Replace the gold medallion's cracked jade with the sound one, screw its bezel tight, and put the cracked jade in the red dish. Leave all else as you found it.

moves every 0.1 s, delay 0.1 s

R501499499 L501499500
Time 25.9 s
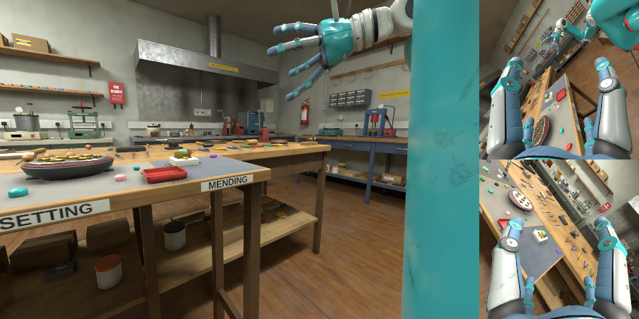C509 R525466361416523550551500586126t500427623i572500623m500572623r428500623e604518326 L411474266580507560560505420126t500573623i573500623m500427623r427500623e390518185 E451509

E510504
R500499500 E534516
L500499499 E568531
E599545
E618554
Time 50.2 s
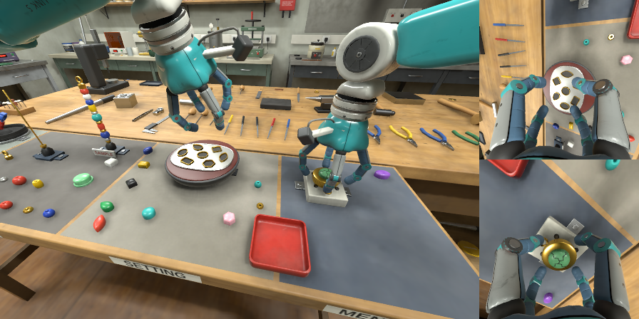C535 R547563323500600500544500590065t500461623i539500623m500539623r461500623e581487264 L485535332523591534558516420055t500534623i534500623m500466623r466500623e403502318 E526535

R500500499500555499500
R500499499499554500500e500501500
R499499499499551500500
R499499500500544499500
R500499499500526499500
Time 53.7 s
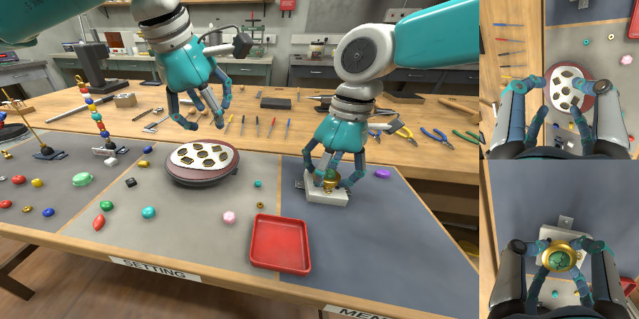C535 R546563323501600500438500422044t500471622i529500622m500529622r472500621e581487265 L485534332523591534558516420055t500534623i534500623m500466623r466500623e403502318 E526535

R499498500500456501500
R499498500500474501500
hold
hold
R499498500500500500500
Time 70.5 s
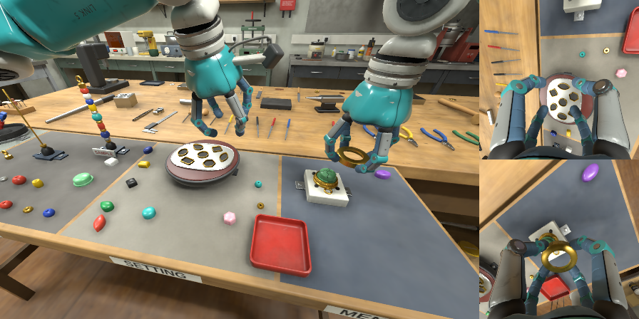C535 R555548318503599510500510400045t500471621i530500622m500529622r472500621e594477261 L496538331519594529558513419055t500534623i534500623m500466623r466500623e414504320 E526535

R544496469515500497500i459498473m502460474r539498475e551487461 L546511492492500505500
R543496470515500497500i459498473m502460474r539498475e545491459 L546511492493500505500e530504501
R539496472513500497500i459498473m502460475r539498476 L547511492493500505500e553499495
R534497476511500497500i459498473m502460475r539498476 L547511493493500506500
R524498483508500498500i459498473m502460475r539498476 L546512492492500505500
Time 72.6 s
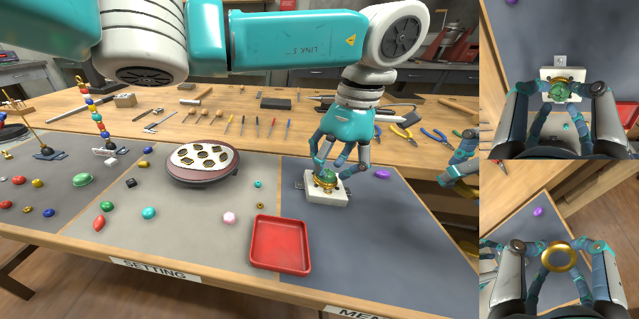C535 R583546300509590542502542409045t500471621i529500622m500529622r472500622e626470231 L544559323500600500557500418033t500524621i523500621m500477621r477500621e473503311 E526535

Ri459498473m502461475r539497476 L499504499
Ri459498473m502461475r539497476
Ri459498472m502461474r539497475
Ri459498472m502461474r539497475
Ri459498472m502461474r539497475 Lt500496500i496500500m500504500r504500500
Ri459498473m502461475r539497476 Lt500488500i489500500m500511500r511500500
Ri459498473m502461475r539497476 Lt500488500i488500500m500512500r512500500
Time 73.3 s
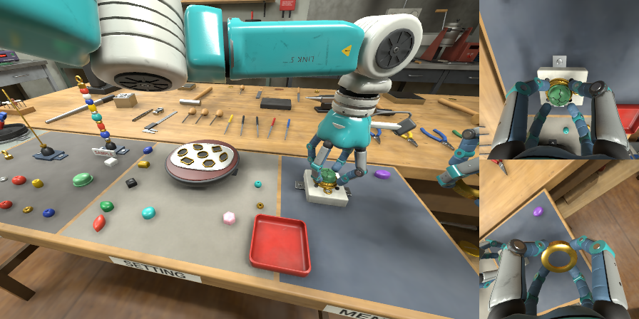C535 R583546300509590542502542409045t500471621i529500622m500529622r472500622e626470231 L544561323500600500557500418041t500528623i527500623m500473623r473500623e473505311 E526535

Ri459498472m502461474r539497475 Lt500496498i494500498m500506498r506500498
Ri459497472m502461474r539497475 Lt500495497i491500496m500509496r510500496
Ri459497472m502461474r539497475 Li492500496
Ri459497473m502461475r539497476 L500498499t500494498i492500497m500509497e501503498
Ri459497473m502461475r539497476 L500493499t500493497i491500496m500510496r509500496
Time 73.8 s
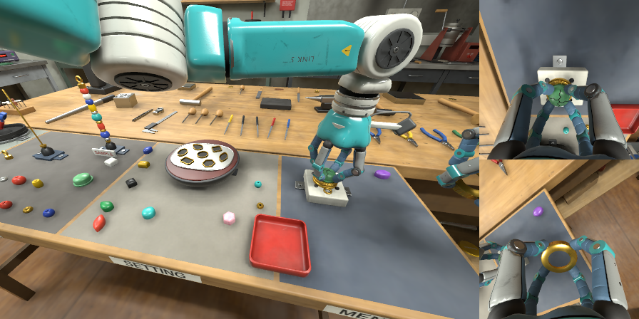C535 R583546300509590542502542409045t500471621i529500622m500529622r472500622e626470231 L544561323500600500557500418025t500519622i519500622m500481622r481500623e473505311 E526535

Ri459497472m502461474r539497475 L499487498i489500496m500511495r511500495
Ri459497472m502461475r539497476 L494481493502500496500t500492496i488500495m500513494r512500494
Ri459497472m502461475r539497476 L488478487504500493500t500491496i487500494m500514493r513500494
Ri459497472m502461475r539497476 L480484480506500489500t500490496i486500493m500515493r515500493
Ri459497472m502461475r539497476 L476491473507500487500t500489495i484500492m500516492r516500492e458522507
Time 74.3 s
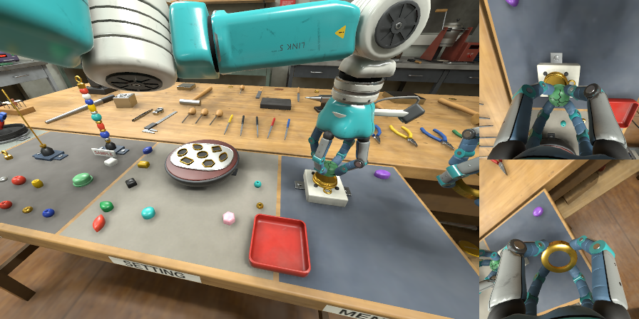C535 R583546300509590542502542409045t500471621i529500622m500529622r472500622e626469231 L541554320505600503556500417024t500519622i519500622m500481622r481500622e467506314 E526535

Ri459497472m502461474r539497475 L471497467506500489500i483500492m500517492r517500492e460524501
Ri459497472m502461475r539497476 L469500464504500493500e467520498
Ri459497472m502461475r539497476 L469504465500500501500e479515496
Ri459497472m502461475r539497476 L472507467495500508500e492505499
Ri459497472m502461475r539497476 L476509470493500512500e500492505
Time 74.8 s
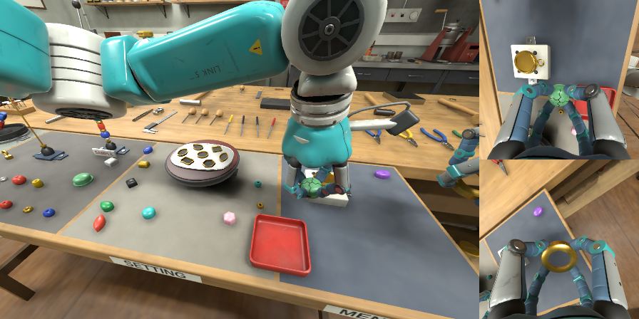C535 R583546300509590542502542409045t500471621i529500622m500529622r472500622e626470231 L526553303519597512556499418024t500518622i519500623m500481622r481500623e448516315 E526535

Ri459497472m502461475r539497476 L479509475493500513500e504486508
Ri459497472m502461475r539497476 L484506483494500510500e504488507
Ri459497472m502461475r539497476 L490503489496500506500e503493504
Ri459497472m502461475r539497476 L495501494498500503500e502497501
Ri459497472m502461475r539497476
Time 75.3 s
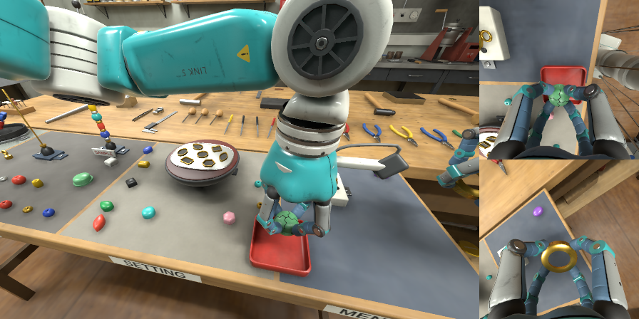C535 R583546300509590542502542409045t500471621i529500622m500529622r472500622e626469231 L516557292501600501557500418024t500518622i519500623m500481622r481500623e449512317 E526535

Ri459497472m502461475r539497476
Ri459497472m502461475r539497476 Lt500488494i483501491m500518491r518501491
Ri459497472m502461475r539497476 L500499499
Ri459497472m502461475r539497476 L499505499
Ri459497472m502461475r539497476 L498511498
Ri459497472m502461475r539497476 L497515498
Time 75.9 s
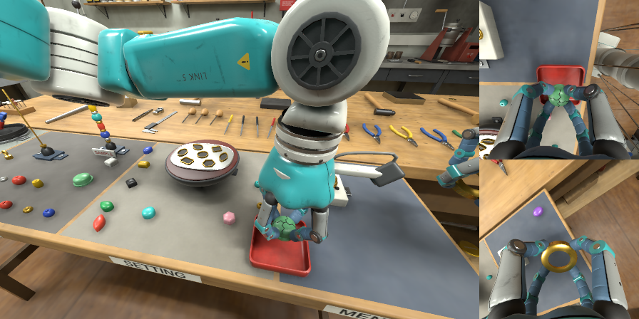C535 R583546300509590542502542409045t500471621i529500621m500529622r472500622e626470231 L515560291500600500557500418023t500518622i519500623m500481622r481500623e449512317 E526535

Ri459497472m502461475r539497476 L498516498
Ri459497472m502461475r539497476 L499514499
Ri459497472m502461475r539497476 L500511499
Ri459497472m502461475r539497476 L499506499
Ri459497472m502461475r539497476
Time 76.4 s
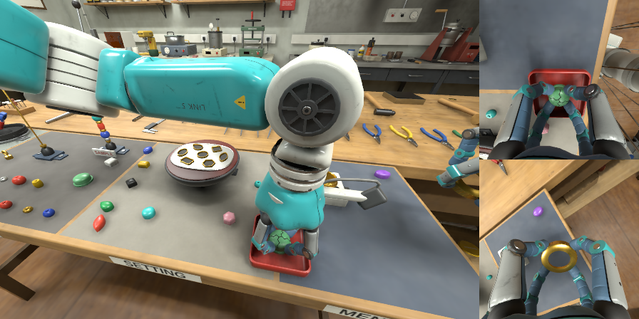C535 R583546300509590542502542409045t500471621i529500621m500529622r472500622e626470231 L515568291500600500557500418023t500518622i519500622m500481622r481500623e448515316 E526535

Ri459497472m502461475r539497476
Ri459497472m502461475r539497476
Ri459497472m502461475r539497476 Lt500491496i487501494m500513494r514501494
Ri459497472m502461475r539497476 Lt500497499i495500498m500505498r505500498
Ri459497472m502461475r539497476 Lt500501500i501500500m500499500r499500500
Ri459497472m502461475r539497476 Lt500502500i502500500m500498500r498500500
Ri459497472m502461475r539497476 Lt500503500i504500500m500497500r496500500
Ri459497472m502461475r539497476 Lt500504500i504500500m500496500r495500500
Ri459497472m502461475r539497476 L500498500t500510500i510500500m500489500r490500500
Ri459497472m502461475r539497476 L500492500
Ri459497472m502461475r539497476 L500484500t500507500
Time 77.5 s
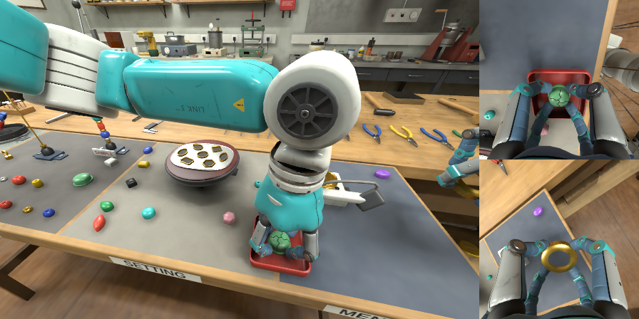C535 R583546300509590542502542409045t500471621i529500621m500529622r472500622e626470231 L515568291500600500557500418035t500524623i524500623m500476623r475500623e447515315 E526535

Ri459497472m502461475r539497476 L497474500i504500500
Ri459497472m502461475r538497476 L491468502501500499500
Ri459497471m502461475r538497476 L476472508504500496500
Ri459497471m502461475r538497476 L460480513506500494500e454492510
Ri459497472m502461475r539497476 L450486516506500494500e441493506
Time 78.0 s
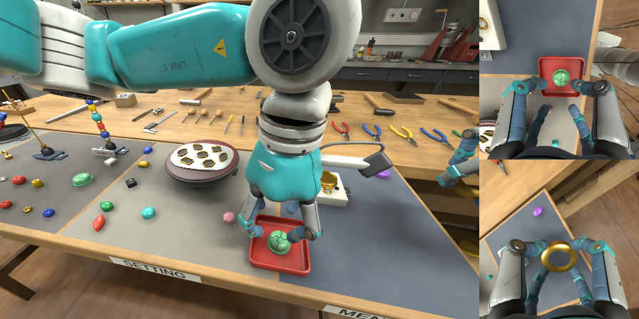C535 R583546300509590542502542409045t500471621i529500621m500529622r472500622e626470231 L510555293503600503557501418049t500531623i531500623m500468623r469500623e443510320 E526535

Ri459497472m502461475r539497476 L448490518506500494500
Ri459497472m502461475r539497476 L449492518506500495500
Ri459497472m502461475r539497476 L448494518504500498500
Rt500530483i459497472m502461475r539497476 L447495518
Ri459497472m502461475r539497476 L447497518500500503500
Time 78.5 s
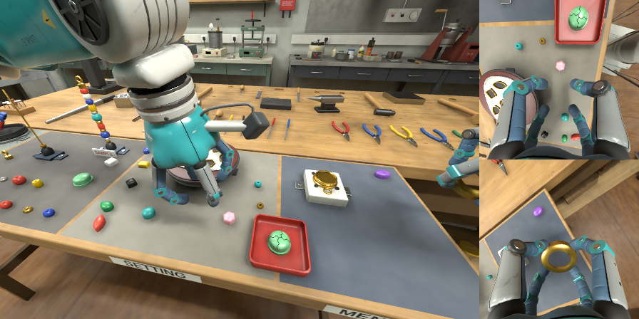C535 R583546300509590542502542409045t500471621i529500621m500529622r471500622e626470231 L482550302512598513557504418050t500531623i532500623m500468623r469500623e408502320 E526535

Ri459497472m502461475r539497476 L448498519499500505500
Ri459497472m502461475r539497476 L448499519498499505500
Ri459497472m502461475r539496476 L447500519498499505500
Ri459497472m502461475r539496476 L447500519498500505500
Ri459497472m502461475r539496476 L448502519497500504500
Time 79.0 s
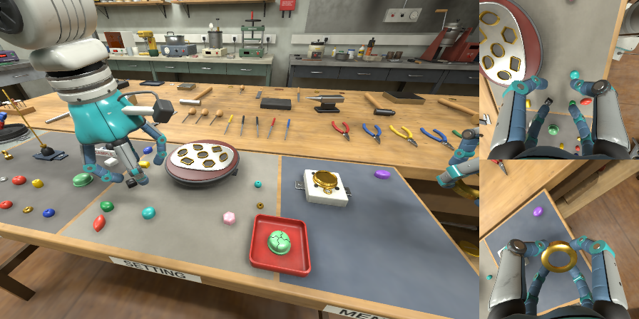C535 R583546300509590542502542409045t500471621i529500621m500529622r471500622e626470231 L454550313505599511557506418050t500531623i532500623m500468623r469500623e380484308 E526535

Ri459497472m502461475r539496476 L448503519497500503500
Ri459497472m502461475r539496476 L447505518496500502500
Ri459497472m502461475r539496476 L448506518495500501500
Ri459497472m502461475r539496476 L451507517495500501500
Ri459497472m502461475r539496476 L458508515496500501500
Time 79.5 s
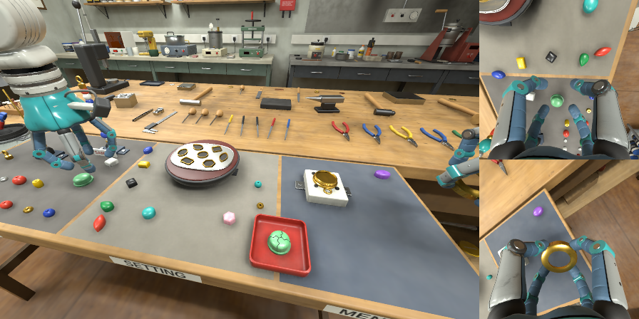C535 R583546300509590542502542409045t500471621i529500621m500529622r471500622e626470231 L425553323501600504557503418050t500531623i532500623m500468623r469500623e368464294 E526535

Ri459497472m502461475r539496476 L472509509
Ri459497472m502461475r539496476 L486510504499500500500
Ri459497472m502461475r539496476 L495506501
Ri459497472m502461475r539496476
Ri459497472m502461475r539496476
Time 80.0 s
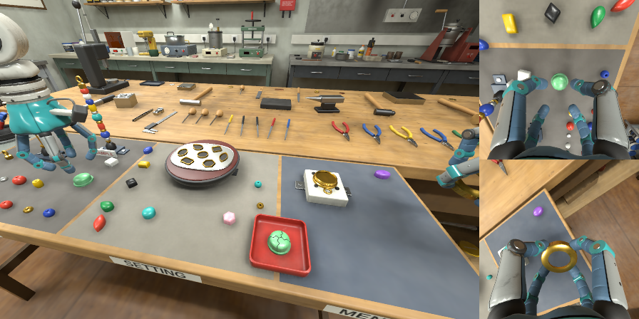C535 R583546300509590542502542409045t500471621i529500621m500529622r471500622e626470231 L412557328500600500557500418050t500531623i532500623m500468623r469500623e366462291 E526535

Ri459497472m502461475r539496476
Ri459497472m502461475r539496476 L500500499t500497500i497500500m500503500r503500500
Ri459497472m502461475r539496476 L501505499t500498500
Ri459497472m502461475r539496476 L501511499t500494498i490500497m500510497r510500497
Ri459497472m502461475r539496476 L500516499t500499500i499500500m500501500r501500500
Ri459497472m502461475r539496476 L500519498t500494499i492500498m500507498r508500498
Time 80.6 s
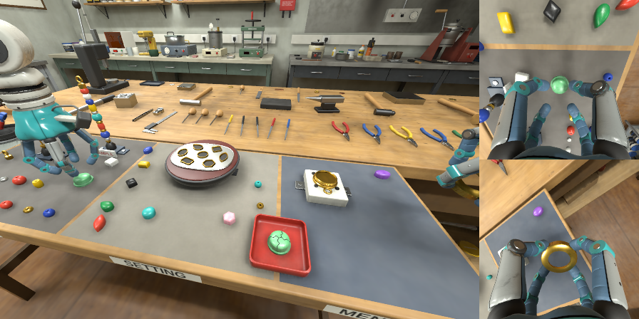C535 R583546300509590542502542409045t500471621i529500621m500529622r471500622e626470231 L413561328500600500557500418040t500527622i526500622m500474622r474500622e367464292 E526535

Ri459497472m502461475r539496476 L500517499t500501502i503500502m500497502r497500502
Ri459497472m502461475r539496476 L500512499t500498499i495500499m500505499r505500499
Ri459497472m502461475r539496476 L500506499t500503501i504500502m500497502r495500502
Ri459497472m502461475r539496476 Li503500501
Ri459497472m502461475r539496476
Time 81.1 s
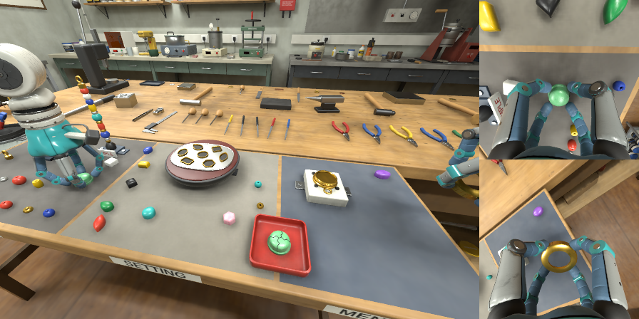C535 R583546300509590542502542409045t500471621i529500621m500529622r471500622e626470231 L413568327500600500557500418038t500527622i525500622m500475622r475500622e367470294 E526535

Ri459497472m502461476r539496476 Lr498500500
Ri459497472m502461476r539496476 Lt500496500i496500500m500504500r505500500
Ri459497472m502461475r539496476 Lt500488500i488500500m500512500r512500500
Ri459496472m502461475r539496476
Ri459496472m502461475r539496476 Lt500496499i494500498m500507498r506500498
Ri459496472m502461475r539496476 Lt500492496i487500494m500514494r513500494
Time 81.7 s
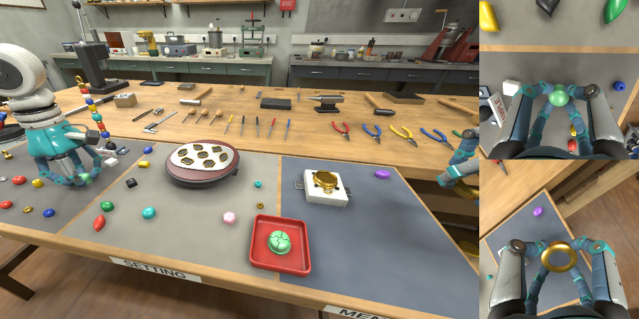C535 R583546300509590542502542409045t500471621i529500621m500529622r471500622e626470231 L413568327500600500557500418026t500519624i520500624m500480624r480500624e367470294 E526535

Ri459496472m502461476r539496476 Lt500487493i481500490m500520489r519500490
Ri459496472m502461476r539496476 L500498500i481500490r519500490
Ri459496472m502461475r539496476 L500492500
Ri459496472m502461475r539496476 L500484500
Ri459496472m502461475r539496476 L500473499
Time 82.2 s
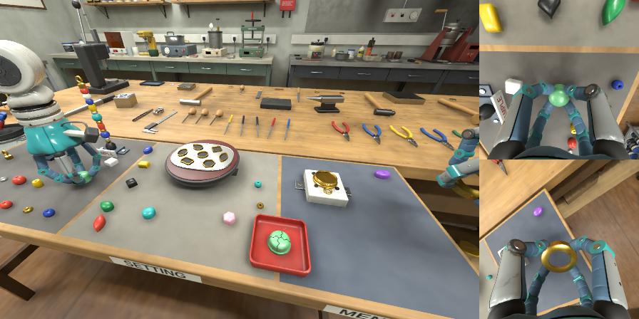C535 R583546300510590542502542409045t500471621i529500621m500529622r471500622e626470231 L413566328500600500557500418024t500519622i519500623m500481623r481500623e367469293 E526535

Ri459496472m502461476r539496476 L503464499
Ri459496472m502461476r539496476 L513462499503500500500
Ri459496472m502461476r539496476 L525465498506500499500
Ri459496472m502461475r539496476 L539475498509500498500
Ri459496472m502461475r539496476 L549486497511500498500
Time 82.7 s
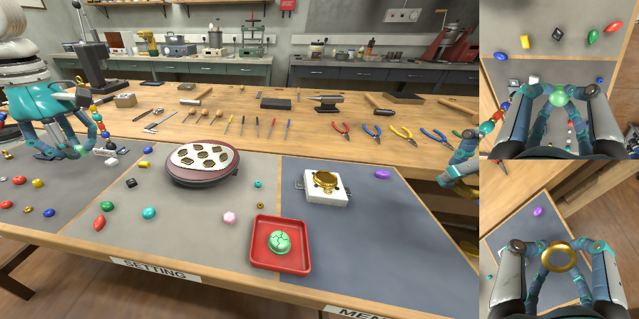C535 R583546300510590542502542409045t500471621i529500621m500529622r471500622e626470232 L420549327501600506557505418024t500519622i519500623m500481623r481500623e367459291 E526535

Ri459496472m502461475r539496476 L554491497511500497500e514531525
Rt500531483i459496472m502462476r539496476 L556492497510500497500e519536530
Ri459496472m502462476r539496476 L555494497508500496500e525539531
Ri459496472m502461476r539496476 L555496497506500495500e531539531
Ri459496472m502461476r539496476 L554497497504501494500
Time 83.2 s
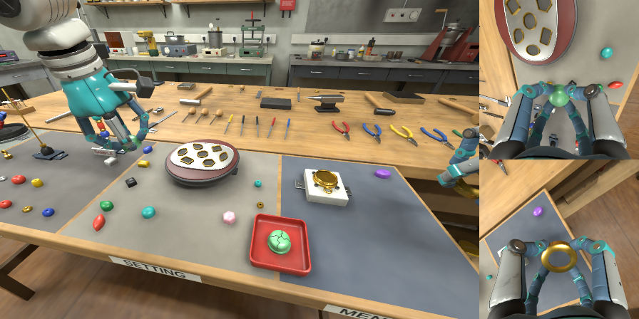C535 R583546300509590542502542409044t500471621i529500621m500529622r471500622e626469231 L450545326507597524557516420024t500519622i519500623m500481623r481500623e375475304 E526535

Ri459496472m502461475r539496476 L554498497502501493500
Ri459496472m502461475r539496476 L554499496501501493500
Ri459496472m502461475r539496476 L554499496501501493500
Ri459496472m502461476r539496476 L554499497502501493500
Ri459496472m502461476r539496476 L554498497502501493500
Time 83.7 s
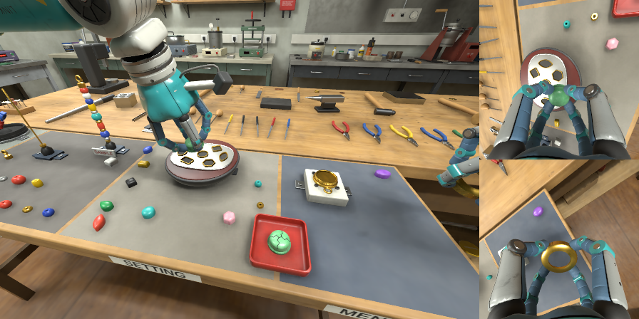C535 R583546300510590542502542409044t500471621i529500621m500529622r471500622e626469231 L480545325519594527558512419024t500519622i519500623m500481623r481500623e396493318 E526535

Ri459496472m502461475r539496476 L554498496501501494500
Ri459496472m502461475r539496476 L554499496500501495500
Ri459496472m502461475r539496476 L554499497498500498500
Ri459496472m502462476r538496476 L554499497496500501500
Ri459496472m502462476r538496476 L553500498492500506500
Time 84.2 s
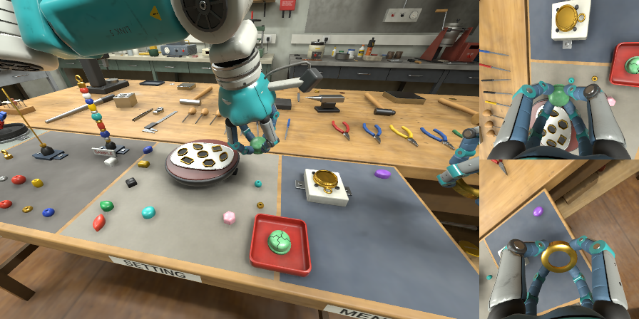C535 R583546300510590542502542409044t500471621i529500621m500529622r471500622e626469231 L511545324526593526558507419024t500519622i519500623m500481623r481500623e424502323 E526535

Ri459496472m502461475r539496476 L551501498489500510500
Ri459496472m502461475r539496476 L549500498489501512500
Ri459496472m502461475r539496476 L546502498489501513500
Ri459496472m502462476r538496476 L539509498490500511500
Ri459496472m502462476r538496476 L531516498492499509500m500520489
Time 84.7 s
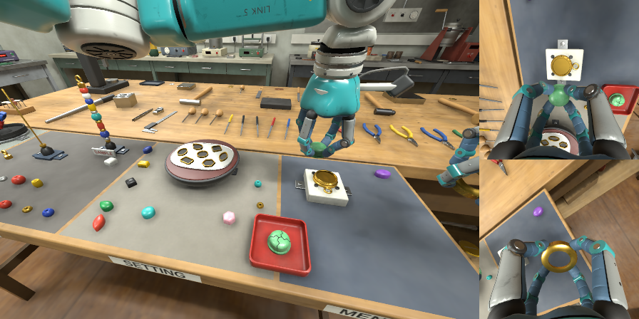C535 R583546300510590542502542409044t500471621i529500621m500529622r471500622e626469231 L538547323506600506556502417024t500519622i519500623m500481623r481500623e459498321 E526535

Ri459496472m502462475r538496476 L517518499495499505500
Ri459496472m502461475r539496476 L504515500
Ri459496472m502462475r539496476 L499508501
Ri459496472m502462476r538496476 L499501500
Ri459496472m502462476r538496476
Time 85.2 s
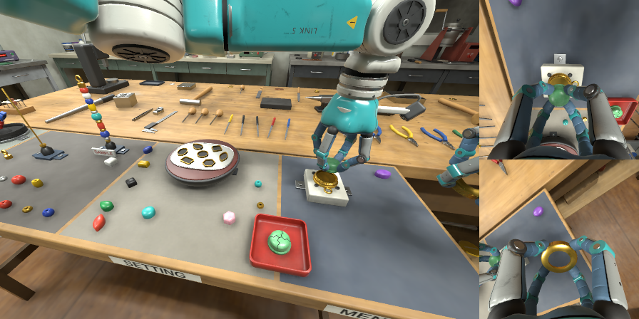C535 R583546300510590542502542409044t500471621i529500621m500529622r471500622e626469231 L544554323500600500557500418024t500519622i519500623m500481623r481500623e473498314 E526535

Ri459496472m502462476r538496476
Ri459496472m502462475r538496476
Ri459496472m502462475r538496476
Ri459496472m502462475r538496476 L499501499
Ri459496472m502462476r538496476 L499506499
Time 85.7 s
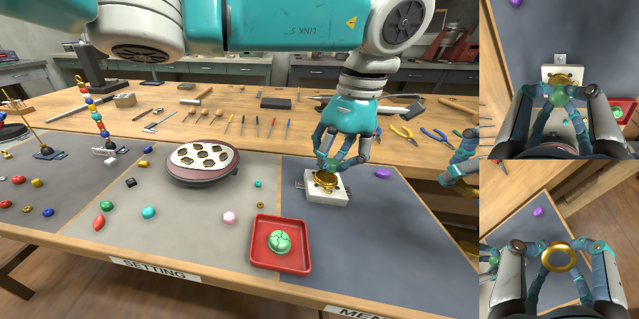C535 R583546300509590542502542409044t500471621i529500621m500529622r471500622e626469231 L544554323500600500557500418024t500519622i519500623m500481623r481500623e472498314 E526535

Ri459496472m502462476r538496476 L499510499
Ri459496472m502462476r538496476 L500510499
Ri459496472m502462475r538496476 L500509499
Ri459496472m502462475r538496476 L499507499
Ri459496472m502462475r538496476 L499504499
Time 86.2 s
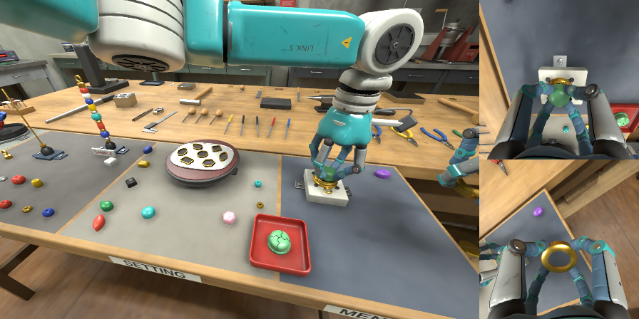C535 R583546300509590542502542409044t500471621i529500621m500529622r471500622e626469231 L544560323500600500557500418024t500519622i519500623m500481623r481500623e473500313 E526535

Ri459496472m502462476r538496476
Ri459496472m502462476r538496476
Ri459496472m502462475r538496476
Ri459496472m502462475r538496476
Ri459496472m502462475r538496476 Lt500494497i490500496m500511495r510500496
Ri459496472m502462476r538496476 Lt500499500i499500500m500501500r501500500
Ri459496472m502462476r538496476 Lt500502500i502500500m500498500r498500500
Ri459496472m502462475r538496476 Lt500503500i503500500m500497500r497500500
Ri459496472m502462475r538496476 Lt500504500i505500500m500495500r495500500
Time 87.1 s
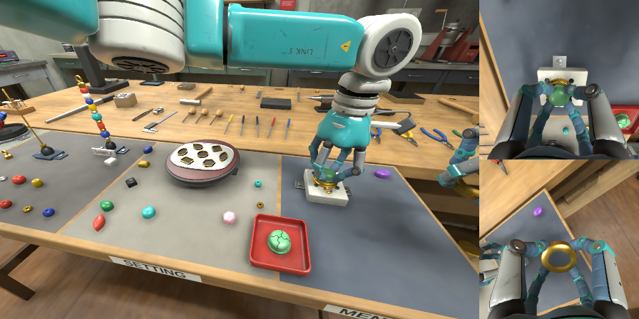C535 R583546300509590542502542409044t500471621i529500621m500529622r471500622e626469231 L544560323500600500557500418026t500520623i520500623m500481623r480500623e473500313 E526535

Ri459496472m502462475r538496476 Lt500508500i509500500m500490500r491500500
Ri459496472m502462476r538496476 L499497500t500512500i516500500m500482500r483500500
Ri459496472m502462476r538496476 L499491500m500482500r483500500
Ri459496472m502462475r538496476 L498480500t500507500i508500500m500491500r491500500
Ri459496472m502462475r538496476 L496470500501500500500m500499500r498500500e494491507
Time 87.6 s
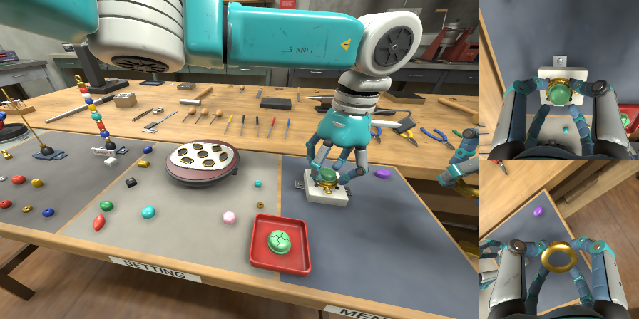C535 R583546300509590542502542409044t500471621i529500621m500529622r471500622e626469231 L544559323500600500557500418052t500532623i533500623m500466623r467500623e472500313 E526535

Ri459496472m502462475r538496476 L485469502503500498500e482494513
Ri459496472m502462476r538496476 L469475506506500496500e462497520
R496499501499500500500i459496472m502462476r538496476 L456482509508500495500e449501521
R491499504497500500500i459496472m502462475r538496476 L450486510508500494500
R484499510495500501500i459496472m502462475r538496476 L448488510509500494500
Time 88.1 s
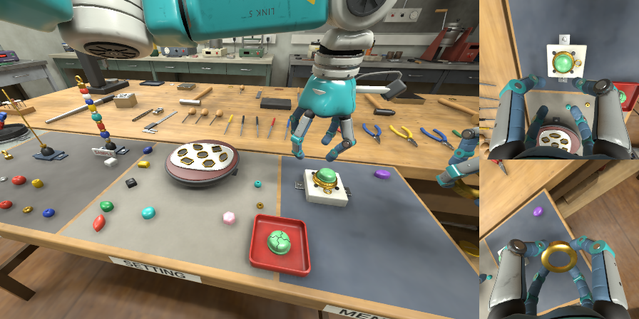C535 R583546300509590542502542409044t500471621i529500621m500529622r471500622e625470232 L532546326505600508557504418056t500535623i535500623m500465623r465500623e457498322 E526535

R473500517491500502500i459496472m502462475r538496476 L448489510509500495500
R463501522488500502500i459496472m502462476r538496476 L448489510509500494500
R457501526486500503500i459496472m502462476r538496476 L448489510509500494500
R455501528485500503500i459496472m502462475r538496476 L451490509509500495500
R455501528485500503500i459496472m502462475r538496476 L456490508508500495500e447494490
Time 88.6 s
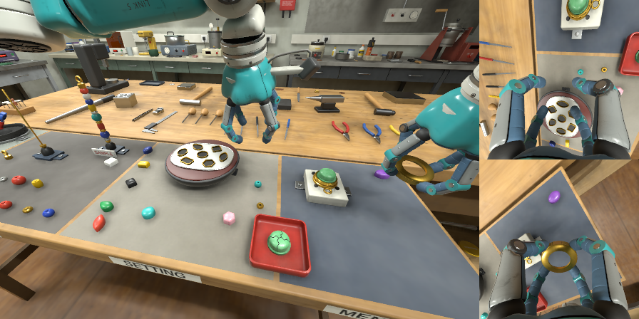C535 R568548310506597524501525403044t500471621i529500621m500529622r471500622e612471249 L503541332517595525558511419056t500535623i535500623m500465623r465500623e423496325 E526535

R457503526486500503500i459496472m502462475r538496476 L464492507506500496500
R463508523488500503500i459496472m502462476r538496476 L475495505504500498500
R474512515492500502500i459496472m502462476r538496476 L487496502502500499500
R489513507497500501500i459496472m502462475r538496476
R498509502i459496472m502462475r538496476
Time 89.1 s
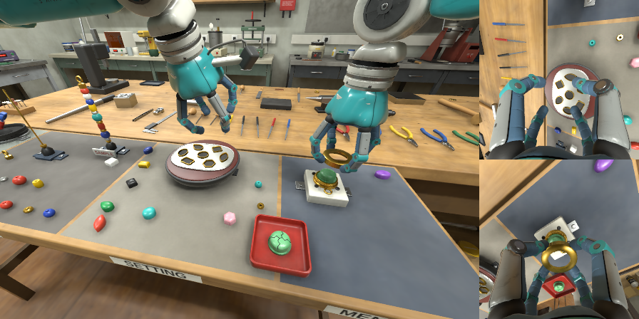C535 R547552323501600500500500400044t500471621i529500621m500529622r471500622e585479264 L487538335522591535559516421056t500535623i535500623m500465623r465500623e404492321 E526535

Ri459496472m502462475r538496476 L500499499501500500500
Ri459496472m502462476r538496476
R500499499i459496472m502462476r538496476 L499499499500500500500
Ri459496472m502462475r538496476
Ri459496472m502462475r538496476 L500498500
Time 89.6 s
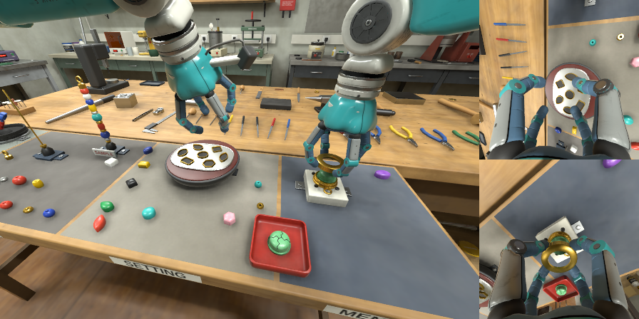C535 R546555323500600500500500400044t500471621i529500621m500529622r471500622e583481265 L487538335522591535559516421056t500535623i535500623m500465623r465500623e403492321 E526535

R500500499i459496472m502462475r538496476
R500505499i459496472m502462476r538495476
R500509500i459496472m502462476r538495476
R500511500i459496472m502462475r538495476
R500511500i459496472m502462475r538495476
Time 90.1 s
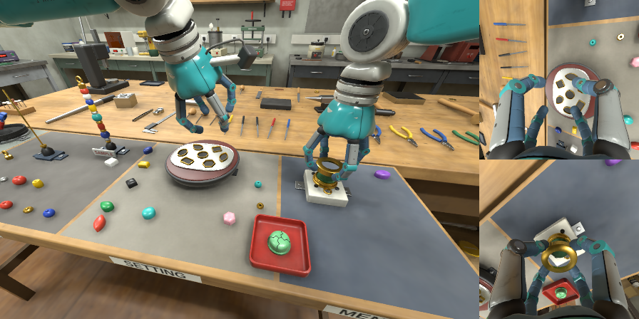C535 R546558323500600500500500400044t500471621i529500621m500529622r471500622e583483265 L487538336522591535559516421056t500535623i535500623m500465623r465500623e403492321 E526535

R500509499i459496472m502462475r538495476
R500507499i459496472m502462476r538495476
R500505499i458496472m502462476r538495476
R500503499i458496472m502462475r538495476
Ri459496472m502462475r538495476
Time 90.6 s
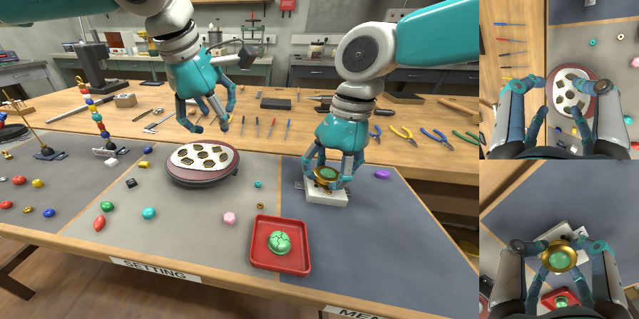C535 R547563323500600500500500400044t500471621i529500621m500529622r471500622e581487265 L487538336522591535559516421056t500535623i535500623m500465623r465500623e403492321 E526535

Ri459496472m502462476r538495476
Ri459496472m502462476r538495476
Ri459496472m502462476r538495476
R500499499500509501500i459496472m502462475r538495476e500498502
R500499500500524500500i459496472m502462475r539495476
R499499500500539500500i459496472m502462476r538495476
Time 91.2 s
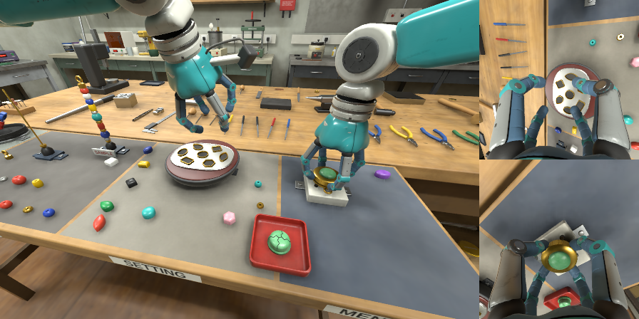C535 R547563323500600500490500401044t500471621i529500621m500529622r471500622e581486265 L487537336522591535559516421056t500535623i535500623m500465623r465500623e403492321 E526535

R499499500499549500500i459496472m502462475r538495476
R499499500499554500500i458496472m502462475r538495476e498500500
R499499500500555499500i459496472m502462475r538495476
R499499500500555499500i458496472m502462475r538495476
R499499500499556500500i458496472m502462475r538495476e499500500
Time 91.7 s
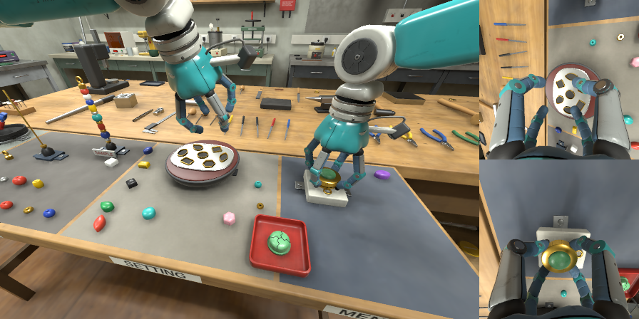C535 R547564323500600500414500450044t500471621i529500621m500529622r472500622e581486265 L487538336522591535559516421056t500535623i535500623m500465623r465500623e403492321 E526535

R499499500499556500500t500530483i458496472m502462475r538495476
R499499500499555499500i458496472m503462476r538495476
R499499500499555499500t500530484i458496472m503462476r538495476
R499499500500556499500i458496472m503462476r538495476e499499501
R499499500500556500500i458496472m503462476r538495476
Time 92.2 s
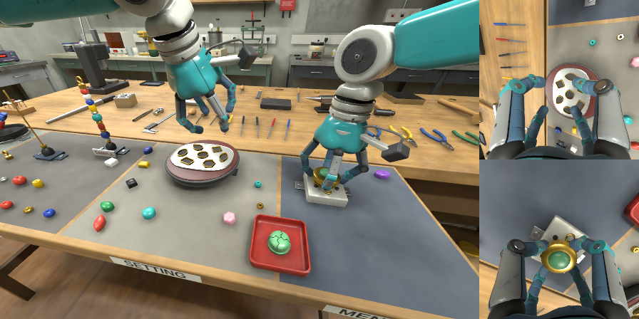C535 R547564324500600500413500549044t500471621i529500621m500529622r472500622e581487265 L487538336522591535559516421056t500535623i535500623m500465623r465500623e403492321 E526535

R500499501499555500500i458496472m503462476r538495476
R500499501499555500500i458496472m503462476r538495476e497500502
R500499500499556499500i458496472m503462476r538495476
R500499500499556499500i458496472m503462476r538495476
R500499500499556500500t500531483i459496472m503462476r538495476
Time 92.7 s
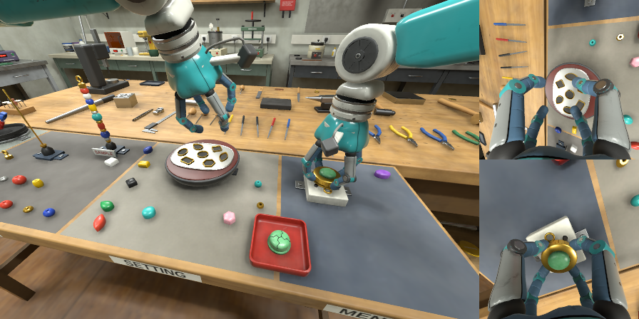C535 R547564323500600500499500600045t500471621i529500621m500529622r471500622e581486265 L487537336522591535559516421056t500535623i535500623m500465623r465500623e403492321 E526535

R500499500500555500500i459496472m503462476r538495476e500499501
R500499500500555499500i459496472m503462476r538495476
R500499500499556499500i459496472m503462476r538495476
R500499500499556500500i459496472m503462476r538495476
R500499500499553500500i459496472m503462476r539495476e499499500
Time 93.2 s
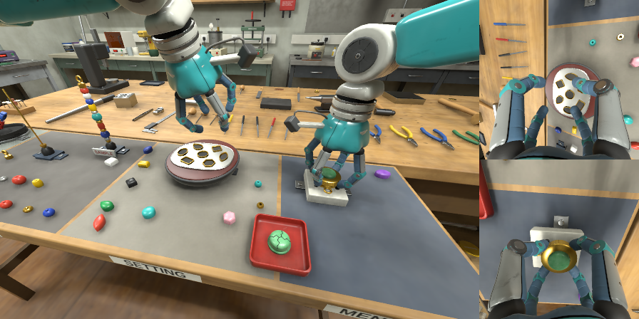C535 R547564323500600500586500551044t500471621i529500621m500529622r471500622e581486265 L487537336522591535559516421056t500535623i535500623m500465623r465500623e403492321 E526535

R500499500500548500500i459496472m502462476r539495476
R500499500500535500500i459496472m502462476r539495476
R500499500500517500500t500531482i459496472m502462476r539495475
R500499500500505500500i459495472m502462476r539495475
Ri459495472m502462476r539495475
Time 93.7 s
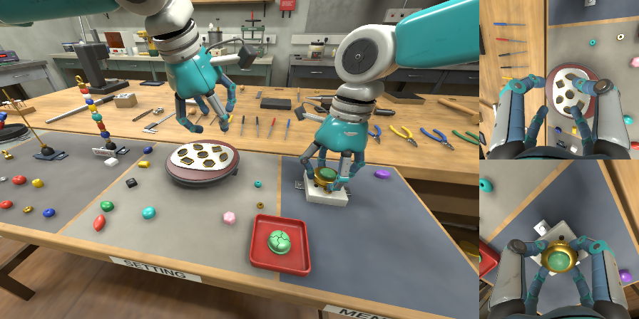C535 R547564323500600500600500491044t500471621i529500621m500529622r471500622e581486265 L487537336522591535559516421056t500535623i535500623m500465623r465500623e403492321 E526535

Ri459495472m502462476r539495475
Rt500517493i476498490m502478491r522498491
R501497499t500501500i499500500m500499500r501500500
R501496498t500499500i501500500m500501500r499500500
Rt500498500i502500500m500502500r498500500
R500497499500491500500t500497500i502500500m500503500r497500500
